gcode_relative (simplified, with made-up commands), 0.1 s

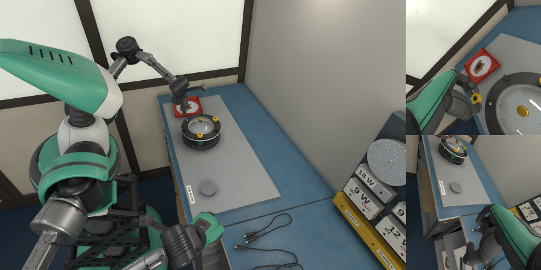R 362 -380 955, 1 0 -100, 71 70 1, 30, tips 16 16 107, 16 78 107, 6 43 74, -10 40 66, -21 39 60. L 449 249 942, -1 1 -100, -15 -99 -1, 18, tips 15 -29 124, 24 -62 125, 6 -63 125, -10 -42 56, -22 -41 51. Base. Camera 296 -664 1605, 19 72 -67, 96 -27 -1

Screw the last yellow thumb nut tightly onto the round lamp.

T1 G91 G1 X0.0 Y0.0 Z0.0 A0.0 B0.0 C0.0 S29.8
T2 G91 G1 X0.6 Y-3.8 Z-5.5 A0.1 B-0.2 C4.3 S3.1
